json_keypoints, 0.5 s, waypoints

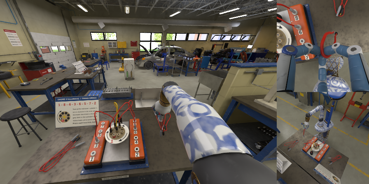R 514 159 342, 36 12 -92, -34 -91 -25, 7, tips 0 -12 133, 9 5 133, -11 5 134. Base. Camera 29 174 752, 86 22 -46, 25 -97 0
{"arm": {"points": [470.2, 144.0, 453.1, 518.4, 170.6, 345.7, 509.4, 146.4, 338.9], "thumb": [0.0, -12.0, 133.5], "index": [9.0, 4.7, 133.0], "middle": [-10.9, 4.8, 133.8]}, "base": [0.0, 0.0, 0.000]}

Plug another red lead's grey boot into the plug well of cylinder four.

{"arm": {"points": [463.1, 130.2, 412.1, 510.3, 153.7, 303.9, 503.5, 135.6, 298.8], "thumb": [0.0, -6.9, 130.2], "index": [2.1, 0.5, 128.7], "middle": [-2.9, 2.0, 128.8]}, "base": [0.1, -0.3, 0.000]}
